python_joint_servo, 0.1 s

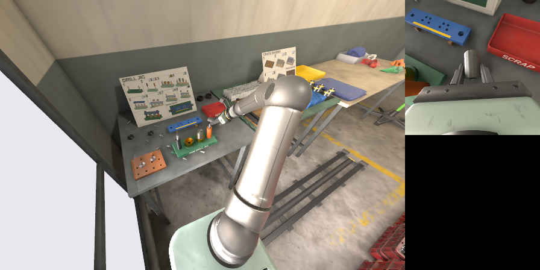R joints 51 36 23 102 48 38 -107, 599 -196 35, 56 41 -72, 59 -81 -1, 35. Torso joints 407. Base. Head -22 46. Camera 7 120 599, 64 -26 -72, -37 -93 0
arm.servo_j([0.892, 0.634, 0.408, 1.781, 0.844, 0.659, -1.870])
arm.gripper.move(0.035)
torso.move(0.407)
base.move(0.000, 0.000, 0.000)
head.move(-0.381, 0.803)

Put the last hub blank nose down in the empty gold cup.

arm.servo_j([0.749, 0.499, 0.296, 1.803, 0.695, 0.718, -1.597])
arm.gripper.move(0.022)
head.move(-0.379, 0.803)
